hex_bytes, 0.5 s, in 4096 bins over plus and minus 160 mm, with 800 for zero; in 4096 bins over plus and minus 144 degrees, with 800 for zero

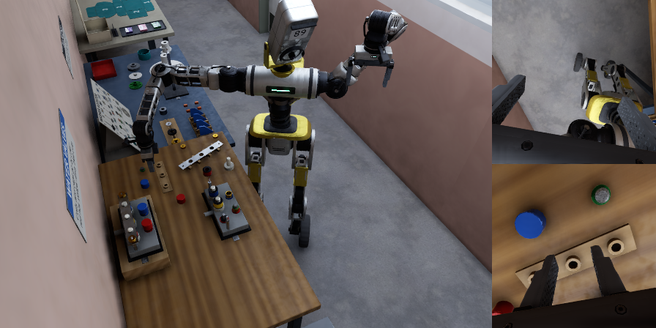R -443 1167 1199, 0 100 0, -17 0 99, 40. L 389 716 1123, 0 100 0, -99 0 14, 110. Base. Camera 2097, -2 70 72, 100 3 0

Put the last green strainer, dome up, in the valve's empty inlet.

A8BA458D7801803822A2B800800800800800800000800800800
